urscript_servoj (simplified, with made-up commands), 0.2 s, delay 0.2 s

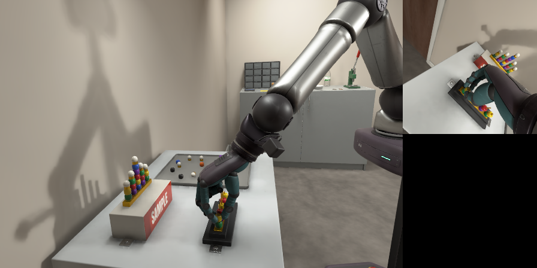R joints -26 46 3 81 -45 26 64, 645 269 54, 0 0 -100, 100 0 0, 6, tips 14 36 124, 24 57 125, 6 58 125, -10 43 55, -22 42 51. Torso joints 634. Base. Camera 691 768 365, -3 -96 -26, -100 5 -5
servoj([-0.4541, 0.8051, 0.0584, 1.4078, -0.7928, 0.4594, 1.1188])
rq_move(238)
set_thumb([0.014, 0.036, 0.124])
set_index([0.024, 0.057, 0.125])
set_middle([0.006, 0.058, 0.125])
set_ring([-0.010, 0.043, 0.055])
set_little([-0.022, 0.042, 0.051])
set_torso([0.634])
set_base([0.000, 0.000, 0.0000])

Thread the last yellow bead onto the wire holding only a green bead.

servoj([-0.4563, 0.8084, 0.0545, 1.4085, -0.7949, 0.4554, 1.1233])
rq_move(255)
set_thumb([0.015, 0.044, 0.122])
set_index([0.023, 0.052, 0.123])
set_middle([0.006, 0.052, 0.123])
set_little([-0.021, 0.041, 0.051])
